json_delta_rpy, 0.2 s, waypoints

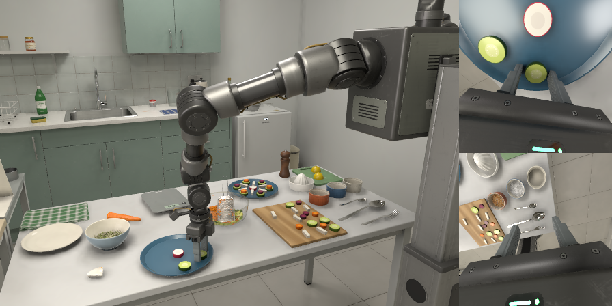R 500 -259 372, 0 0 -100, -3 -100 0, 60. L 311 566 19, 0 0 -100, 75 -66 0, 49. Base. Camera -655 866 665, 88 -37 -29, -39 -92 -1

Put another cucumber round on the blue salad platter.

{"right": {"position": {"x": -0.1, "y": -0.2, "z": 0.1}}, "left": {"position": {"x": -0.3, "y": -2.8, "z": 7.5}, "rotation": {"roll": 0.1, "pitch": 0.0, "yaw": 0.1}}}
